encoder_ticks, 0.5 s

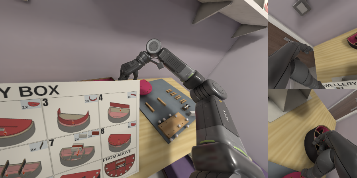R joints 124 65 -86 87 122 -81 -58, 555 -318 112, 14 -3 -99, 17 99 0, 52, tips 15 1 124, 15 92 126, 6 44 74, -10 40 66, -21 39 60. L joints 151 17 -67 69 86 -115 52, 510 83 406, 0 0 -100, -100 0 0, 96, tips 15 12 123, 23 -106 124, 6 -106 125, -10 -40 67, -21 -39 60. Torso joints 95. Base. Head -38 22. Camera 231 -59 388, 57 -57 -59, -59 -78 20
3459,2787,1068,3037,3441,1124,1389,52,15,1,124,15,92,126,6,44,74,-10,40,66,-21,39,60,3762,2246,1288,2832,3024,741,2636,96,15,12,123,23,-106,124,6,-106,125,-10,-40,67,-21,-39,60,95,0,0,2048,1611,2300

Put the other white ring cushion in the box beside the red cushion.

3465,3056,1112,3212,3431,1106,1334,52,15,1,124,15,92,126,6,44,74,-10,40,66,-22,39,60,3760,2247,1287,2833,3023,742,2635,96,15,12,123,23,-106,124,5,-106,125,-10,-40,66,-21,-39,60,96,0,0,2048,1611,2300
